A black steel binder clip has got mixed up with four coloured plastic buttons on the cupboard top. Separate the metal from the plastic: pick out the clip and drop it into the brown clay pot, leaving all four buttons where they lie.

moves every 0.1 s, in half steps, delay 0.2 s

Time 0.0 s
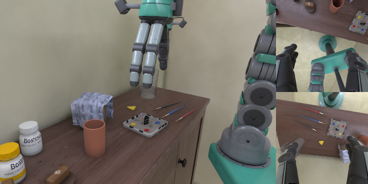C519 R526529450500600500464500407126t500425646i512574647m488574647e581452421 L509524346500600500536500593126t500575645i512426647m488426647e567453320

hold
R499502499500498500500t500506500i500494500m500494500
R497506494500494500500t500512500i500489500m500489500
R495512490500488500500t500511500i500489500m500489500
R494518486500480500500t500509499i500490499m500490499
R491524480500474500500t500507500i500489500m500489500
R489528476500468500500t500506500i500489500m500489500
R489532473500464500500t500506500i500488500m500488500
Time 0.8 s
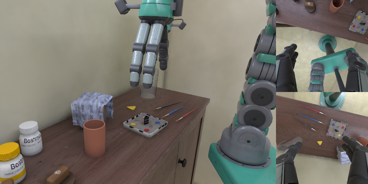C519 R525531448500600500471500404106t500438646i512561647m488561647e581453421 L509524346500600500536500593126t500575645i512426647m488426647e567453320

R486538471500462500500t500506500i500489500m500489500
R485542467499462501500t500507500i500489500m500489500
R485548467499464501500t500508500i500488500m500488500
R488550466500464500500t500509500i500488500m500488500
R485552467500462500500t500509500i500495500m500495500
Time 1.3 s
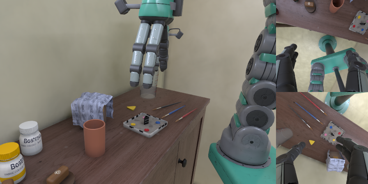C519 R521540441500600500502500400080t500447646i512544647m488544647e580455422 L509524346500600500536500593126t500575645i512426647m488426647e567453320

R483552468500462500500t500509500i500495500m500495500e482516499
R488554469500464500500t500509500e480518501
R486554474499464501500t500500499i500498500m500498500e480520503
R488554475499464501500t500506499i500493499m500493499e480520509
R491554478499464501500t500503500i500499500m500499500
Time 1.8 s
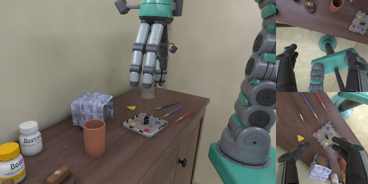C519 R518554433501600500534500406056t500460646i512533647m488533647e575460423 L509524346500600500536500593126t500575645i512426647m488426647e567453320

R492554479500462500500t500505500
R492550485500462500500t500504500i500499500m500499500
R493544490500464503500t500502500i500501500m500501500
R497538492499466501500i500501500m500501500
R500534494500470500500
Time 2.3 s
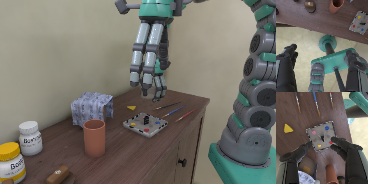C519 R515568428501600500563500422048t500466645i512531647m488531647e569465426 L509524346500600500536500593126t500575645i512426647m488426647e567453320

R498526496500478500500
R499518499500486500500
R499512499500492500500
hold
hold
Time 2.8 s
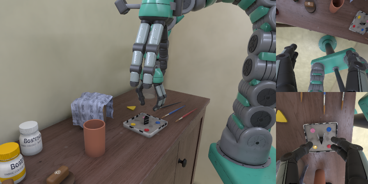C519 R514575426500600500579500439047t500467645i512531647m488531647e566469429 L509524346500600500536500593126t500575645i512426647m488426647e567453320

R500500500i500499500m500499500
R500510500t500501500
R499524501500502500500t500507499i500494499m500494499
R499538501500504500500t500501500i500499500m500499500
R499546501t500507499i500494499m500494499
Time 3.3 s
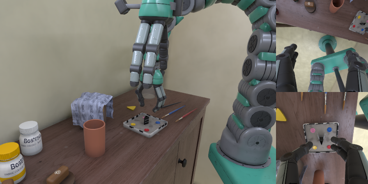C519 R514577426500600500580500440047t500467645i512531647m488531647e565470429 L509524346500600500536500593126t500575645i512426647m488426647e567453320

R500544500t500500501i500501500m500501500
R503534500
R500526500
R497520500t500499500
R499514501
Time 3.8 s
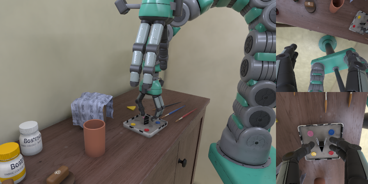C519 R514587426501600500579499439039t500471646i512528646m488528646e560474430 L509524346500600500536500593126t500575645i512426647m488426647e567453320

hold
R500502500e498498493
R500502500
hold
hold
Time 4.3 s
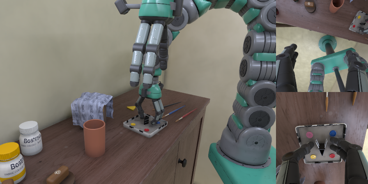C519 R514590426500600500579500439041t500470646i512529646m488529646e558476429 L509524346500600500536500593126t500575645i512426647m488426647e567453320

Rt500503500i500498501m500498501
Rt500505500i500496501m500496501
Rt500505500i500495500m500495500
Rt500505500i500494500m500494500
Rt500505500i500494500m500494500
Rt500505500i500495500m500495500
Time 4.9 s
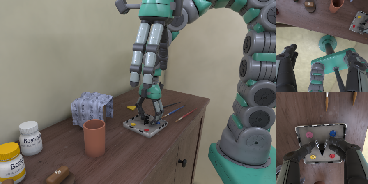C519 R514590426500600500579500439034t500474646i512526647m488526647e558476429 L509524346500600500536500593126t500575645i512426647m488426647e567453320

Rt500505500i500494500m500494500
Rt500501500i500499500m500494500
Rt500499500m500494500
Rm500494500
Rt500499500m500494500
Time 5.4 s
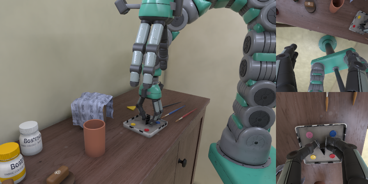C519 R514590426500600500579500439022t500480646i512520647m488518647e558476429 L509524346500600500536500593126t500575645i512426647m488426647e567453320

Rm500494500
Rm500494500
Rm500494500
Rt500503499i500498499m500498499
Rt500507498i500495499m500497498
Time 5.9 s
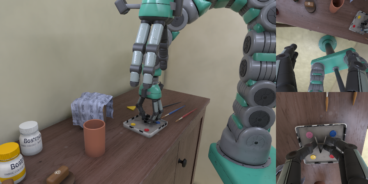C519 R514590426500600500579500439020t500478646i512520647m488510647e558476429 L509524346500600500536500593126t500575645i512426647m488426647e567453320

R500498500t500506498i500496499m500498498
R500490500i500497499m500497498
R499478499t500504499m500495498
R497462497t500505499i500497499
R496448496t500506498i500497499m500494498
